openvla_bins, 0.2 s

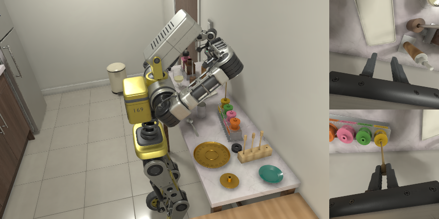R 327 -169 1363, 38 66 65, -42 -50 76, 12. L 292 -275 1652, 7 82 57, -18 -55 81, 34. Base. Camera 923, -8 -81 -58

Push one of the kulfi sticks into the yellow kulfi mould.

128 132 131 128 128 128 0 128 128 128 128 128 128 79 128 128 128
